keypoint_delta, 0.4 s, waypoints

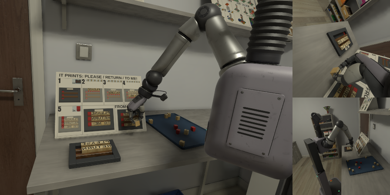R -14 280 723, 13 96 26, -87 24 -43, 8, tips 13 25 104, 13 53 105, 6 38 52, -8 36 47. Base. Camera 379, 2 23 97, 99 -10 0

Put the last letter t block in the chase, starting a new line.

R478504436444502508474498497t501509497i502491497m500500500r500499501 B500500500
